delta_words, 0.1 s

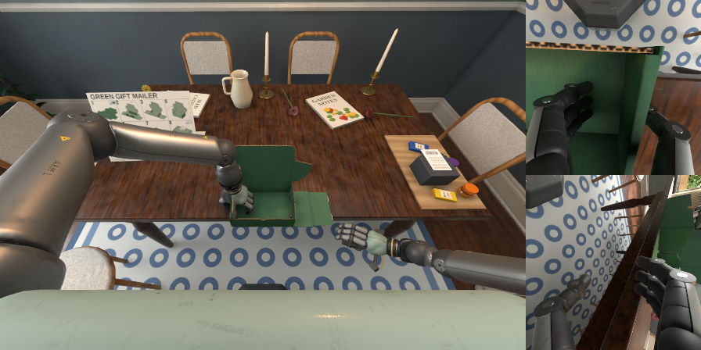R 311 771 243, -78 51 36, -46 -86 21, 65, tips 0 -43 145, 23 41 146, 0 40 146, -23 40 146. L -97 719 349, 2 100 0, -100 2 3, 60, tips 0 39 145, 23 -38 146, 0 -39 147, -23 -38 147. Base. Head 0 55. Camera 1499, 0 82 57, 100 0 0

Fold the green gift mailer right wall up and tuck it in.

R left 19 down 31 away 10 tipleft 1 open 1t500500500i500500500m500500500r500500500 L right 1 down 12 tipleft 2 open 7t500500500i500493501m500493501r500492501 B500500500 E500500
